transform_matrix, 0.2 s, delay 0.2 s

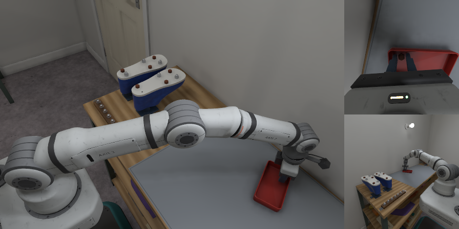R 740 -352 23, 8 -5 -100, -86 -51 -5, 24. Base. Camera 148 -484 810, 40 55 -73, 82 -57 2
matrix: 0.503 -0.860 0.081 0.740 -0.860 -0.508 -0.046 -0.352 0.081 -0.047 -0.996 0.023; gripper: 0.024
base: 0.000 0.000 0.000

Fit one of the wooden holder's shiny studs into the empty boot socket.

matrix: 0.504 -0.860 0.077 0.738 -0.860 -0.508 -0.045 -0.351 0.078 -0.044 -0.996 0.041; gripper: 0.027
